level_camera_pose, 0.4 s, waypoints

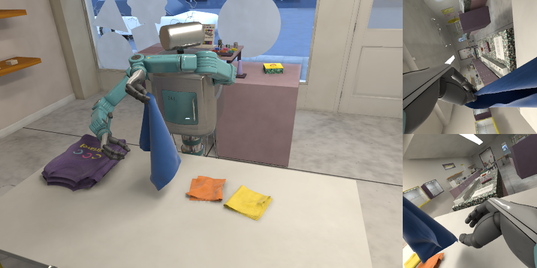R -348 637 1030, 90 31 -30, -32 0 -95, 27, tips 15 26 124, 21 68 125, 4 68 125. L -217 393 995, 66 43 -62, 61 18 77, 0, tips 13 -42 124, 22 -49 125, 3 -49 125. Base. Camera 1618, -2 48 88, 100 4 0
R413659507590531470468500405027t500500500i500500500m500500500 L446598499566543438561518577000t500500500i500500500m500500500 B500500500

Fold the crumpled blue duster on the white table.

Rt500501500 Lt507465481i496523488m501512493
